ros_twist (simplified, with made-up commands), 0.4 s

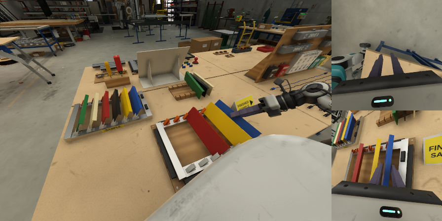R 264 -557 87, 59 36 -72, -18 -81 -56, 31. L 391 350 168, 0 0 -100, 97 22 0, 29. Base. Head -34 43. Camera 138 -47 488, 60 -41 -68, -57 -82 0

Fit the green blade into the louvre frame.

right_twist: {linear: {x: -0.015, y: -0.066, z: 0.101}, angular: {x: -0.02, y: 0.01, z: 0.01}}
right_gripper: {position: 0.031}
left_twist: {linear: {x: 0.000, y: 0.000, z: 0.000}, angular: {x: 0.00, y: 0.00, z: 0.00}}
left_gripper: {position: 0.029}
cmd_vel: {linear: {x: 0.000, y: 0.000}, angular: {z: 0.000}}
head: {pan: 0.00, tilt: 0.00}
